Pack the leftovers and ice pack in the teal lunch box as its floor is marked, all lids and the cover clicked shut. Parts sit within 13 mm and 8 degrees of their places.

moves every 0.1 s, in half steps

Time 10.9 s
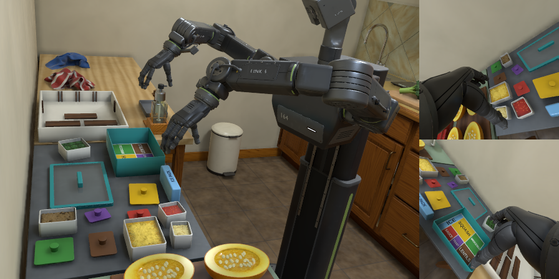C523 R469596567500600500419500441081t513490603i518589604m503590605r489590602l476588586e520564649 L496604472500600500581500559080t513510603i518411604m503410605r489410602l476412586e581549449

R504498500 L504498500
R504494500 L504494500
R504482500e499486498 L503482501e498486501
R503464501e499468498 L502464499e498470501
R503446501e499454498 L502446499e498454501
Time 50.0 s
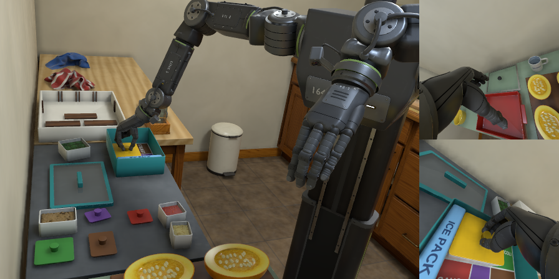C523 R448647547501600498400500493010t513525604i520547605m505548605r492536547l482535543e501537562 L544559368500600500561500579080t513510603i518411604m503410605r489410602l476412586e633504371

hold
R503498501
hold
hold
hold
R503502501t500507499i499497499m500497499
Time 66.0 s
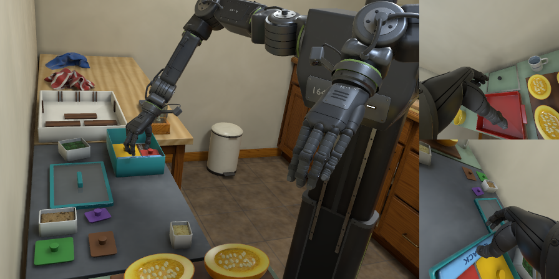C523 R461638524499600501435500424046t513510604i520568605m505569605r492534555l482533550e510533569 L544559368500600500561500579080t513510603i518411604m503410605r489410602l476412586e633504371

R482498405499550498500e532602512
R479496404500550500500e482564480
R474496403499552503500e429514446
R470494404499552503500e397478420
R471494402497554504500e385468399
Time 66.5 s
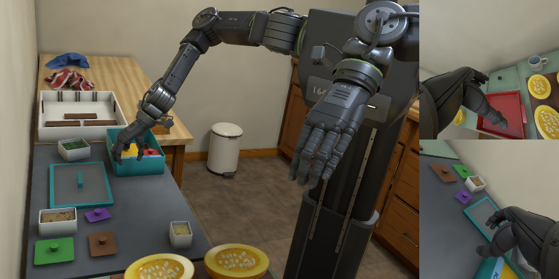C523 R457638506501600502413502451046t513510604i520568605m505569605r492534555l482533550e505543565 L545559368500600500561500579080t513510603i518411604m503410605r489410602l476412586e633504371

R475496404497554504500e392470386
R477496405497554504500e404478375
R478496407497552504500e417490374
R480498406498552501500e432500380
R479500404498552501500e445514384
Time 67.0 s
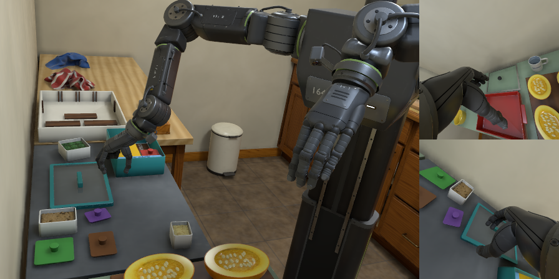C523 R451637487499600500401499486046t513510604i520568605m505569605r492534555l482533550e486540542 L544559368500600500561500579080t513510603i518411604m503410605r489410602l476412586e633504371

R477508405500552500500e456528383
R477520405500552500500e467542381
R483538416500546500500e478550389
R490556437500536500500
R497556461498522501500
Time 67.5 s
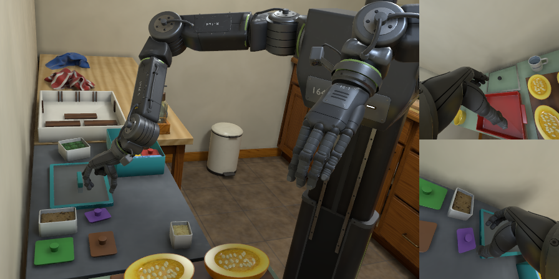C523 R446643470500600500402500519046t513510604i520568605m505569605r492534555l482533550e479547520 L544559368500600500561500579080t513510603i518411604m503410605r489410602l476412586e633504371

R500538479498512501500
hold
hold
hold
hold
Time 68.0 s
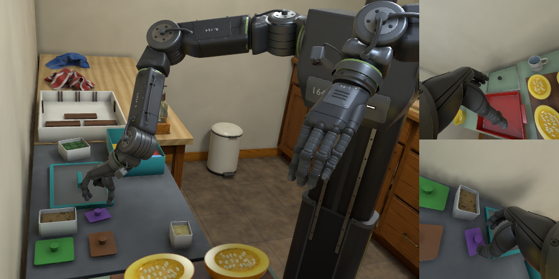C523 R446648467500600500403500524046t513510604i520568605m505569605r492534555l482533550e479551515 L544559368500600500561500579080t513510603i518411604m503410605r489410602l476412586e633504371

hold
hold
R501518502t500505500i500495500m500495500
R500538504
R502548504i500495500
R501546502t500504500i500495500m500496500
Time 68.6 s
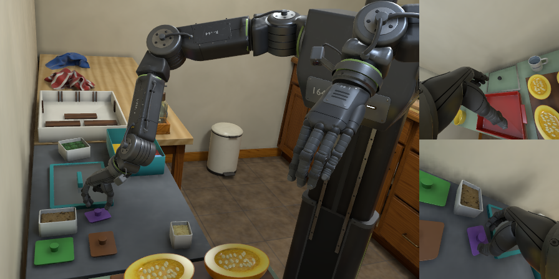C523 R445653467500600500403500524036t513515604i520563605m505564605r492534555l482533550e480554513 L544559368500600500561500579080t513510603i518411604m503410605r489410602l476412586e633504371

R503536501t500504500i500495500m500496500
R501524502i500495500m500496500
R503512501t500504500i500495500m500496500
Rt500504500i500495500m500496500
R503500501t500504500i500495500m500496500
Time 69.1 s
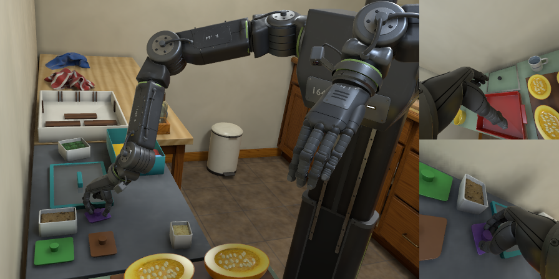C523 R445658467500600500403500524024t513520604i520555605m505557605r492534555l482533550e480557510 L544559368500600500561500579080t513510603i518411604m503410605r489410602l476412586e633504371

Rt500504500i500495500m500496500
Rt500504500i500495500m500496500
Rt500504500i500495500m500496500
Rt500504500i500495500m500496500
Rt500499500i500499500m500496500
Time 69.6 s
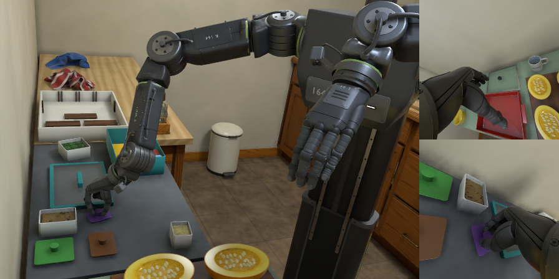C523 R445658467500600500403500524014t513524605i520550606m505552605r492534555l482533550e480557510 L544559368500600500561500579080t513510603i518411604m503410605r489410602l476412586e633504371

Rm500496500
Rt500502499i500499499m501500500
Rt500508498i500495498m500500499
R504480500500498500500t501512497i499494498m500498498r500500498l500500498
R509448500500496500500t501510498e492468518
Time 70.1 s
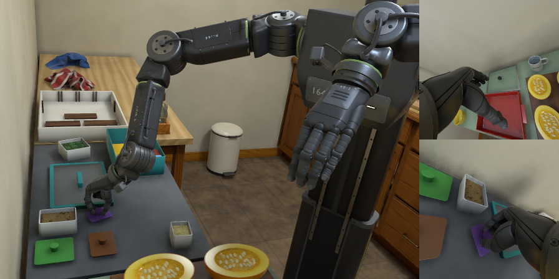C523 R445656467500600500403500524012t512525604i520548605m505551605r492534554l482533549e480557511 L544559368500600500561500579080t513510603i518411604m503410605r489410602l476412586e633504371

R522422495500488500500m500496499r500500497
R543410490500476500500i499494499l501500498
R562420484500464500500t501510497i499494498r500500498
R576442481500456500500t501511497i499493498m500495498r500500498l501500498
R583466477500452500500t502512497r500500498l500500498
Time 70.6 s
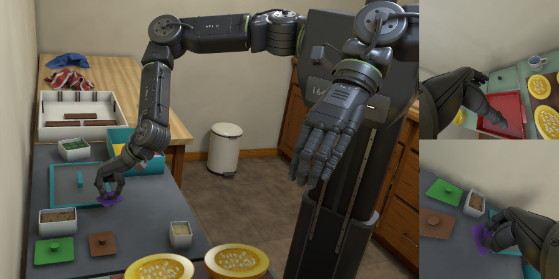C523 R455642464499600500400499504011t512525604i520548605m505550605r492533551l483533546e479548520 L545559368500600500561500579080t513510603i518411604m503410605r489410602l476412586e633504371

R585484476500450500500r500500498
R585494476502450499500r500500498l500500498e500496504
R585498476502450499500r500500498l500501498e501502502
R585498476499450498500e504510507
R586500478499450498500
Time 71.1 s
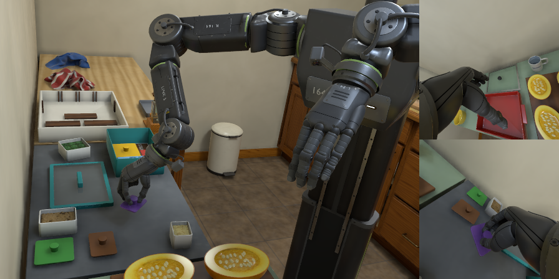C523 R471641459500600500405500470011t513526604i520548606m505550605r492533549l482534543e480548522 L544559368500600500561500579080t513510603i518411604m503410605r489410602l476412586e633504371

R584500479499450498500r500501499l500501499
R584498479500450500500
R584498479500450500500
R583498477499450498500
R583500477499452498500r500501499
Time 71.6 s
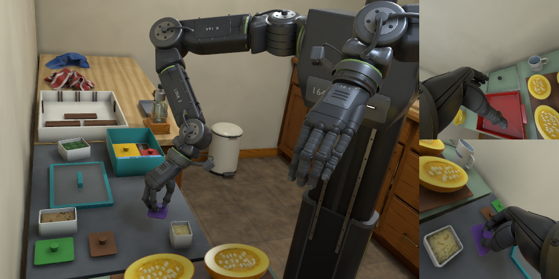C523 R488641455500600500420500439011t513526604i520548606m505550605r492534548l482535543e480550523 L544559368500600500561500579080t513510603i518411604m503410605r489410602l476412586e633504371

R584500479499452498500
R580500479500454500500
R568498483500460500500
R551500488500470500500
R531500494
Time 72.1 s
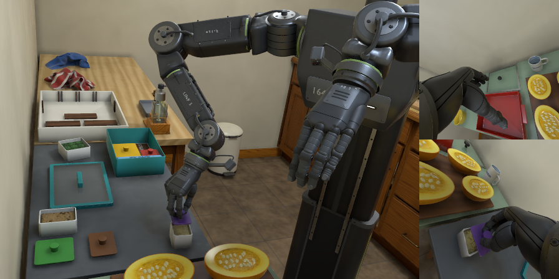C523 R501641451500600501440500420011t513526604i520548606m505550605r492535547l482535543e480552520 L545559368500600500561500579080t513510603i518411604m503410605r489410602l476412586e633504371

hold
R506498499
hold
hold
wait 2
R502510499497508499500
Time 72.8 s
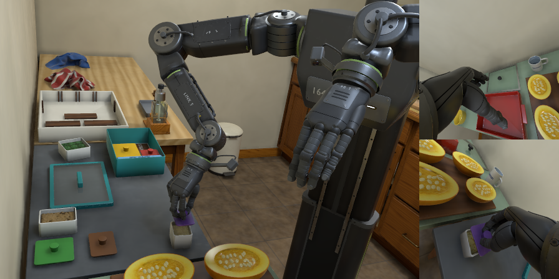C523 R502641451500600500442500419011t513526604i520548606m505550605r492535547l482535543e480552519 L545559368500600500561500579080t513510603i518411604m503410605r489410602l476412586e633504371

R502522499495516498500
R502530499
R502530499497510499500
R503526501
R503522501t503511497i498493497r499501500
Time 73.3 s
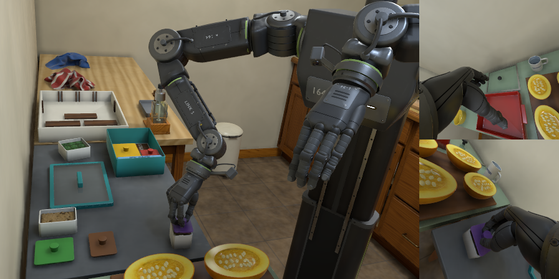C523 R502647450501600498436499424011t513526604i520548606m505550605r492535547l482535543e481556517 L545559368500600500561500579080t513510603i518411604m503410605r489410602l476412586e633504371

R503520501
R503520501
R503520501
R501520502
hold
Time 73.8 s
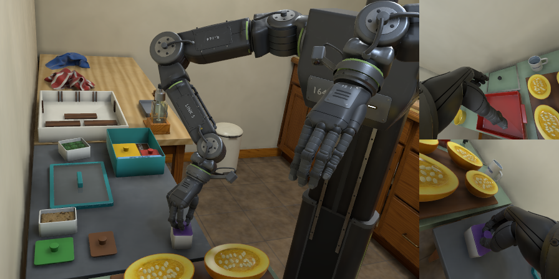C523 R502649450501600498436499424010t514526604i520548605m505550605r491536547l482535543e481558516 L545559369500600500561500579080t513510603i518411604m503410605r489410602l476412586e633504371

Rt500511497i499493498
hold
hold
hold
hold
R501484506
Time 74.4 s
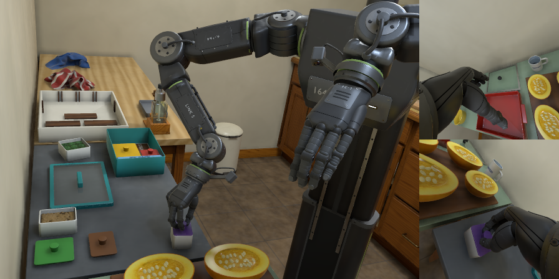C523 R502649450501600498436499424010t514525604i520547605m505550605r491536547l482535543e481558516 L545559368500600500561500579080t513510603i518411604m503410605r489410602l476412586e633504371

R498450513501504502500
R490412531499510503500
R482390555498520501500
R476400589498530501500
R468422611500540500500
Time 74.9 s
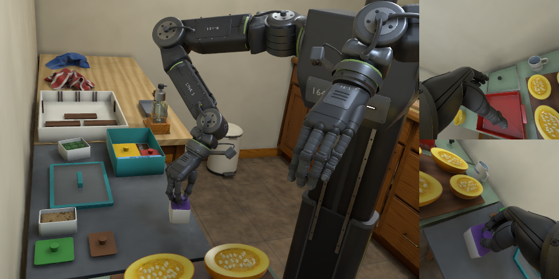C523 R499633459501600498427499431011t513525604i520547605m505550605r491536547l482535543e482550529 L545559368500600500562500579080t513510603i518411604m503410605r489410602l476412586e633504371

R459452625500546500500
R454474632500550500500
R452490633500552500500t502512497
R454496637500552500500
R454498637503552501500e562452584
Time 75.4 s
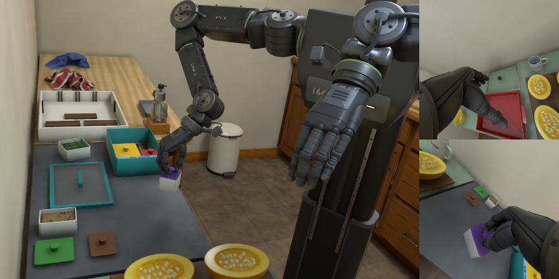C523 R489629485500600497408499460010t513525604i520547605m505550605r491536547l482535543e492540551 L544559368500600500561500579080t513510603i518411604m503410605r489410602l476412586e633504371

R455498639503550501500e564456579
R454498637501550502500e567458573
R454498637500552500500e567458564
R453500635500552500500e564464554
R453500635500552500500
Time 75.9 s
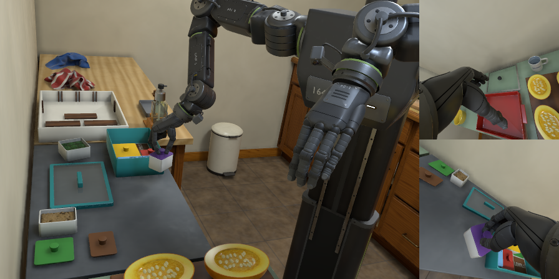C523 R480629513500600497400500494010t513526604i520547605m505550605r491536547l482535543e505531566 L544559368500600500561500579080t513510603i518411604m503410605r489410602l476412586e633504371

R454500637501552502500
R454498637501550502500
R454498637503550501500t503512496
R453496635502550499500
R453496635500552500500
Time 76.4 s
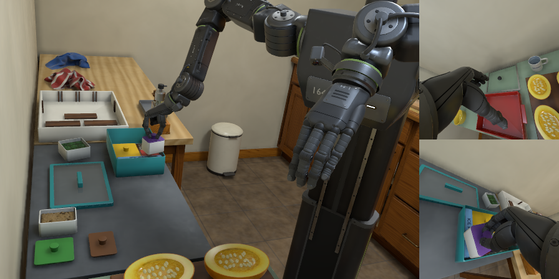C523 R470629540499600498404500529010t514526604i520548605m505550605r491536547l482535543e515525572 L544559368500600500561500579080t513510603i518411604m503410605r489410602l476412586e633504371

R456498632501550502500
R460498618501546502500
R467498598501538502500
R479496566
hold
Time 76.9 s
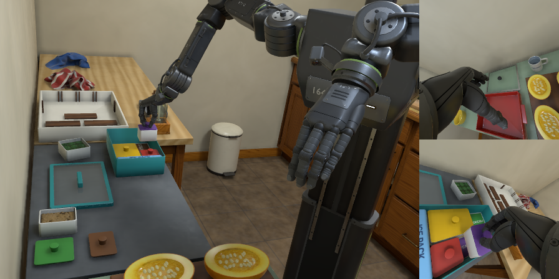C523 R463629561498600498415500553010t514526604i520548605m505550605r491536547l482535543e518523573 L544559368500600500561500579080t513510603i518411604m503410605r489410602l476412586e633504371

hold
R504498503503502501500
hold
hold
R502498499500500500500
hold
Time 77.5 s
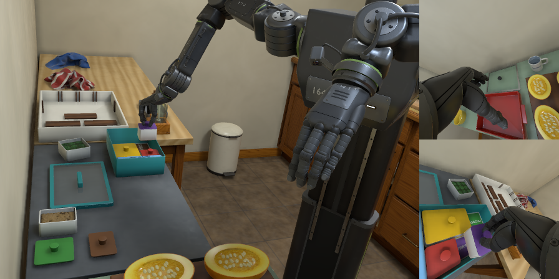C523 R463629561498600499416499554010t514526604i520548605m505550605r491536547l482535543e518523573 L544559368500600500561500579080t513510603i518411604m503410605r489410602l476412586e633504371

hold
hold
R503506501496494502500
R503514501495490503500
R503524501496490502500
R503532501
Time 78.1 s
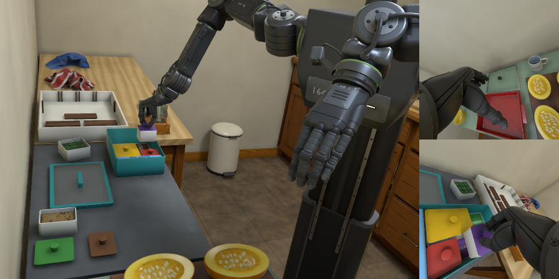C523 R462631561497600497414499551010t514526604i520548605m505550605r491536547l482535543e518524574 L544559368500600500561500579080t513510603i518411604m503410605r489410602l476412586e633504371

R502540499
R502544499
R504548498
R503550496
R504548495e478538489
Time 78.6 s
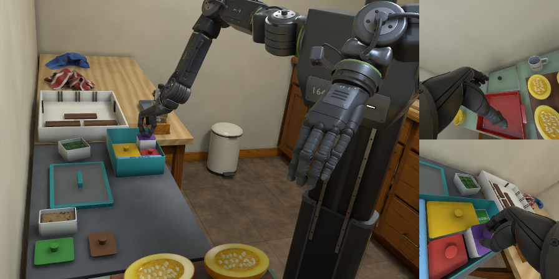C523 R462640561498600497413499550010t514526604i520548605m505550605r491536547l482535543e513531572 L544559368500600500561500579080t513510603i518411604m503410605r489410602l476412586e633504371

R504542495e479534487 Le500500500
R505532497e478526485
R505524497e477514483
R504516498e477510483
R502510499e481506486
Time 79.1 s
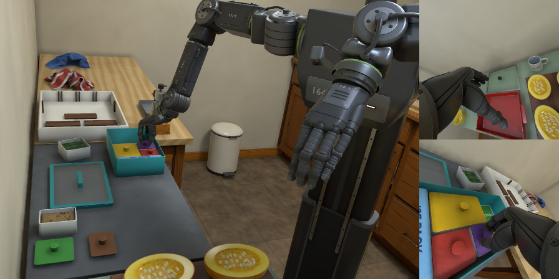C523 R463647560497600497413499550010t514526604i520548605m505550605r491536547l482535543e509536569 L544559368500600500561500579080t513510603i518411604m503410605r489410602l476412586e633504371

Re485500490
R503502501
hold
hold
R503500501
hold
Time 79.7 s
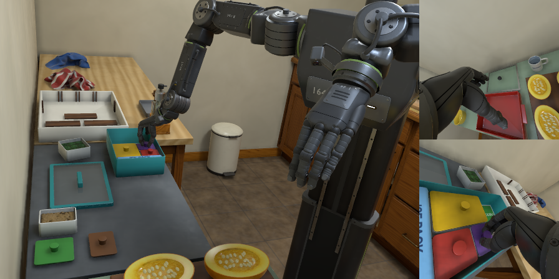C523 R463648560497600497413499550010t514526604i520548605m505550605r491536547l482535543e507536568 L544559368500600500561500579080t513510603i518411604m503410605r489410602l476412586e633504371

Rt500506499i499496499m500498499
R503502501t500501500i500500501m500499500e489500492
R503504501t500499500i500501500m500501500
Rt500498500i500502500m500502500
Rt500498500i500503500m500503500
Rt500497500i500504500m500504500
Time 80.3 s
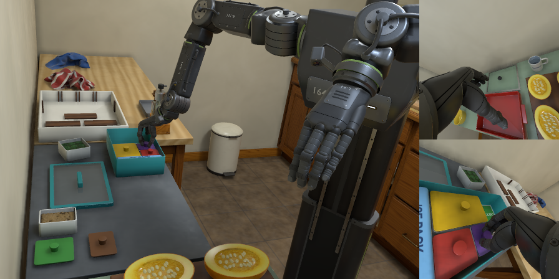C523 R463648560497600497413499550013t514525604i520548605m505551605r491536547l482535543e506535567 L545559368500600500561500579080t513510603i518411604m503410605r489410602l476412586e633504371

Rt500492500i501513500m500509500r500500502l500500502
Rt499490500i501514499m500510500r500499503l500499503
Rt499489501i500514500m500509501r500498506l500498505
R502498499498498501500t498489501i499510500m500507501l500499503
R503474489498494501500t498483500i499508500m500512501r500500503l500500503
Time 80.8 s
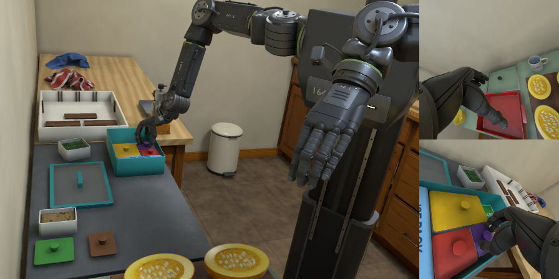C523 R463648560497600497413499550030t514519604i520564605m505560604r491534552l481533547e506535567 L545559368500600500561500579080t513510603i518411604m503410605r489410602l476412586e633504371

R502446474500486500500t498480500m500515501r500500502
R500436450501474502500t499491500i500502501m500508500
R499442428501462502500t500502500m500499500r500500502l501500501
R499462411501454502500t501507500
R496478406501450502500t501506500
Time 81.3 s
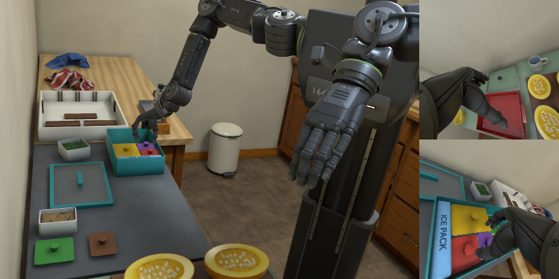C523 R462639550498600497406499534049t512507604i520568606m505570605r491534555l482533549e511530570 L545559368500600500561500579080t513510603i518411604m503410605r489410602l476412586e633504371

R495490404501448502500l500500501
R495496404500448500500m500499500
R497498403500450500500
R499498402500450500500t500501500
R499498402501450502500l501499500
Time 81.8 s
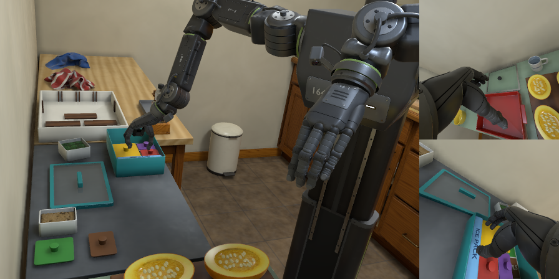C523 R461638531499600497400499499046t513510604i520568606m505568605r491534555l482533550e506531567 L544559368500600500561500579080t513510603i518411604m503410605r489410602l476412586e633504371

R497498403501450502500
R498498405500450500500
R497498403500450500500
R497498403500450500500
R497496403500450500500
